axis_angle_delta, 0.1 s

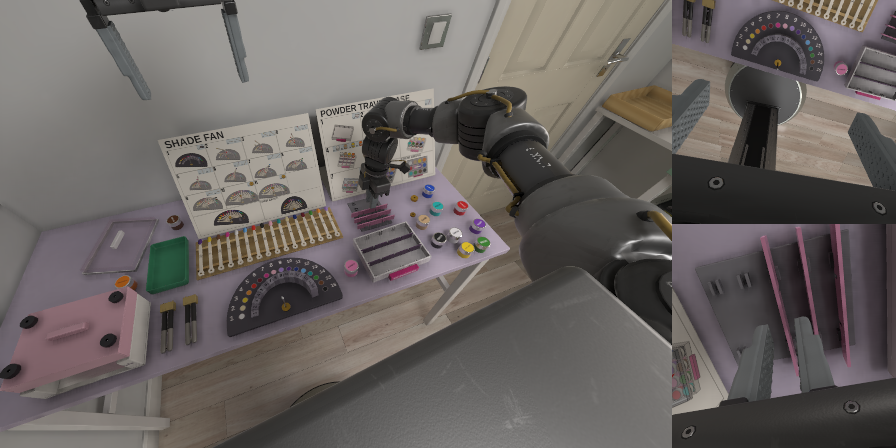R 603 -369 59, 0 1 -100, -100 7 0, 18. L 513 -8 530, 0 0 -100, 0 -100 0, 110. Base. Camera 119 -31 674, 57 -25 -78, -41 -91 0

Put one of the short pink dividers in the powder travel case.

right position: 0.0 0.0 -1.4
base: 0.0 0.0 0.0
